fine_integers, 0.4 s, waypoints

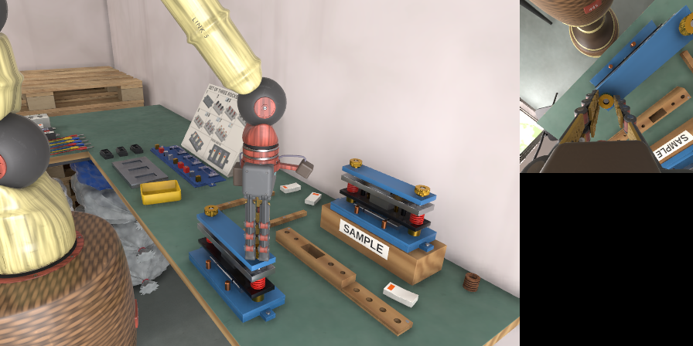R 444 -75 150, 0 0 -100, 42 91 0, 30. Base. Camera 248 -696 570, 28 88 -38, 96 -29 2
44412,-7513,14988,-6686,-30693,37,2996,0,0,0

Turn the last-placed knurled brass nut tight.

44429,-7570,14934,-20285,-23968,50,1922,-39,50,0
